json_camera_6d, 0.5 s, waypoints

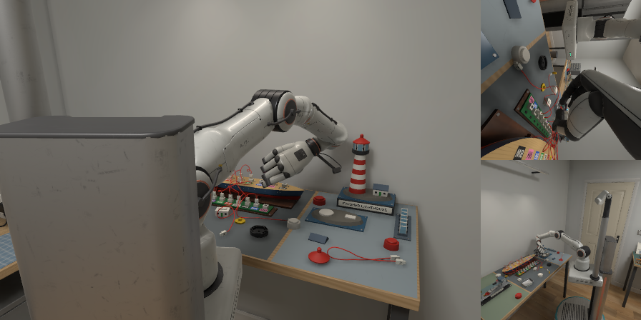R 90 85 1188, -68 52 51, -51 17 -84, 3, tips 24 49 154, 25 85 157, 9 61 104, -14 57 93, -30 55 84. Base. Camera 534, -2 -96 -29
{"arm": {"position": [0.090, 0.085, 1.188], "rotation": [0.521, 0.840, -0.150, -0.510, 0.166, -0.844], "gripper": 0.003, "thumb": [0.024, 0.049, 0.154], "index": [0.025, 0.085, 0.157], "middle": [0.009, 0.061, 0.104], "ring": [-0.014, 0.057, 0.093], "little": [-0.030, 0.055, 0.084]}, "base": [0.000, 0.000, 0.000]}

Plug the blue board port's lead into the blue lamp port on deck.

{"arm": {"position": [0.119, 0.107, 1.153], "rotation": [0.865, 0.416, -0.280, -0.373, 0.163, -0.913], "gripper": 0.003, "thumb": [0.024, 0.049, 0.155], "index": [0.025, 0.085, 0.157], "middle": [0.009, 0.062, 0.106], "ring": [-0.014, 0.057, 0.095], "little": [-0.030, 0.056, 0.084]}, "base": [0.000, 0.000, 0.000]}
